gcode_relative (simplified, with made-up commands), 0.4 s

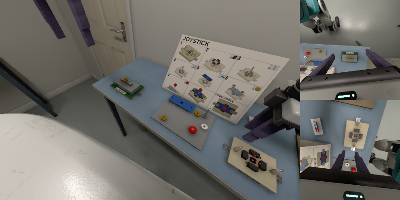R 418 -191 120, 0 0 -100, -98 19 0, 40. L 354 415 330, 0 0 -100, 0 100 0, 128. Base. Camera 139 35 445, 59 30 -75, 45 -89 0

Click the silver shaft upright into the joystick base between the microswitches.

T1 G91 G1 X52.2 Y71.0 Z1.7 A0.0 B0.0 C-0.3 S28.0
